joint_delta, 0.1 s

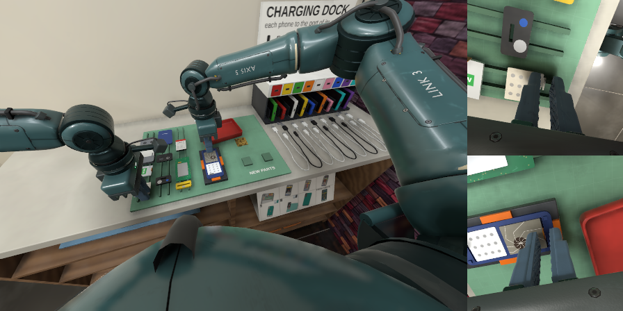R joints 109 16 -113 89 -71 74 -24, 471 -37 48, 1 0 -100, 100 3 1, 12. L joints 113 42 -117 124 99 -72 -13, 362 151 29, 0 0 -100, -100 -1 0, 12. Torso joints 247. Base. Head -15 47. Camera 106 -21 394, 65 -18 -74, -26 -97 0

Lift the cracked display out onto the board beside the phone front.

R491499494503489489506500 B500500500
